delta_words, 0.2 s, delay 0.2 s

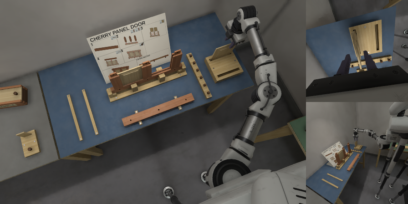R 401 1030 626, 0 100 0, 37 0 -93, 40. Base. Camera 1228, 0 96 28, 100 0 0

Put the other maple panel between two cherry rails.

R down 54 tipaway 0 B500500500
